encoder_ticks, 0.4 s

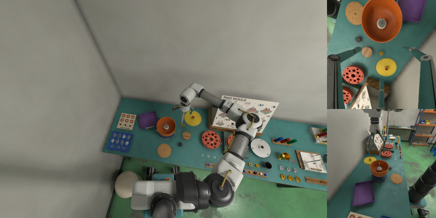R joints 82 43 -90 94 -97 85 -119, 522 -154 236, 0 0 -100, 98 -18 0, 138, tips 0 -76 200, 66 38 200, -65 38 200. Torso joints 489. Base. Camera 43 -10 1226, 48 0 -88, -1 -100 -1
2980,2542,1024,3112,947,3012,690,138,0,-76,200,66,38,200,-65,38,200,489,0,0,2048

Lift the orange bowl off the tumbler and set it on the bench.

3002,2416,1015,3146,957,3035,974,174,0,-94,200,81,46,200,-81,47,200,487,0,0,2048
